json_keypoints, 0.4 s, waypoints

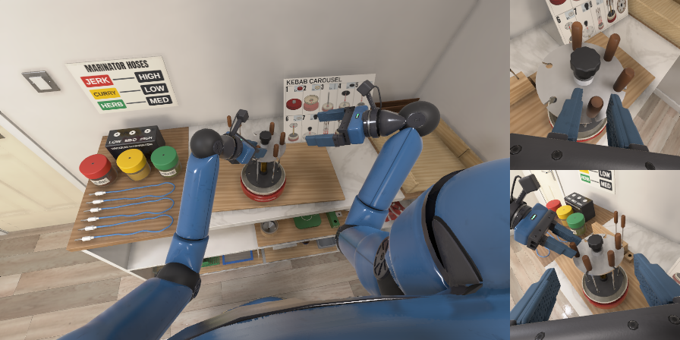R 476 -331 1278, 62 61 -49, 70 -71 0, 94. L 541 -182 1175, 32 -67 -66, -90 -43 0, 32. Base. Camera 100 -24 1709, 56 -19 -81, -32 -95 0
{"right": {"points": [401.1, -404.6, 1336.1, 435.7, -290.4, 1277.6, 515.9, -371.5, 1277.8]}, "left": {"points": [501.8, -100.7, 1254.5, 517.0, -192.7, 1174.6, 564.2, -170.3, 1174.8]}, "base": [0.0, 0.0, 0.000]}

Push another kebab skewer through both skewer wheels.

{"right": {"points": [401.1, -404.6, 1336.1, 435.6, -290.4, 1277.7, 515.8, -371.5, 1277.9]}, "left": {"points": [500.2, -94.5, 1278.2, 516.2, -186.5, 1198.3, 563.2, -163.6, 1198.5]}, "base": [0.0, 0.1, 0.000]}
